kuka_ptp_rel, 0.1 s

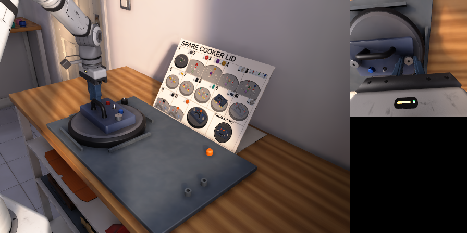R joints -15 35 94 0 51 -144, 614 152 98, 0 0 -100, 35 94 0, 27. Torso joints 502. Base. Camera -113 -517 557, 79 38 -48, 45 -89 3

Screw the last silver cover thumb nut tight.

GRIP(0.2)
